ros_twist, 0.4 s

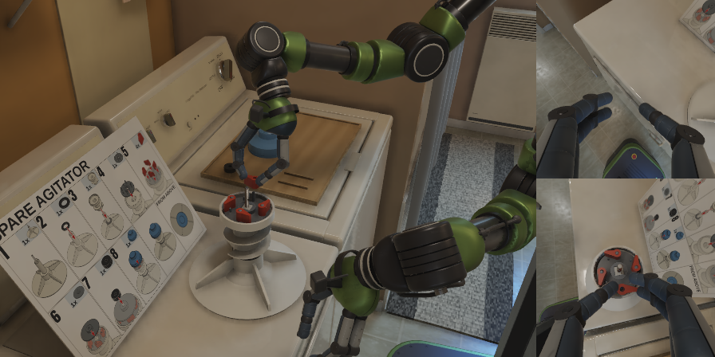R 575 245 230, 22 45 -87, 97 -19 14, 18, tips 0 -18 145, 12 13 145, -12 22 147. L 400 520 137, 39 31 -87, 62 -79 0, 36, tips 0 27 146, 12 -26 147, -12 -26 147. Base. Camera 341 1038 776, 21 -80 -56, -97 -26 1

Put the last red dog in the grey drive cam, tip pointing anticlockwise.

right_twist: {linear: {x: -0.001, y: 0.001, z: -0.006}, angular: {x: -0.01, y: -0.03, z: -0.08}}
right_gripper: {position: 0.003}
right_thumb: {thumb_x: 0.000, thumb_y: 0.000, thumb_z: 0.000}
right_index: {index_x: 0.000, index_y: 0.000, index_z: 0.000}
right_middle: {middle_x: 0.000, middle_y: 0.000, middle_z: 0.000}
left_twist: {linear: {x: 0.000, y: 0.000, z: 0.000}, angular: {x: 0.00, y: 0.00, z: 0.00}}
left_gripper: {position: 0.036}
left_thumb: {thumb_x: 0.000, thumb_y: 0.000, thumb_z: 0.000}
left_index: {index_x: 0.000, index_y: 0.000, index_z: 0.000}
left_middle: {middle_x: 0.000, middle_y: 0.000, middle_z: 0.000}
cmd_vel: {linear: {x: 0.000, y: 0.000}, angular: {z: 0.000}}
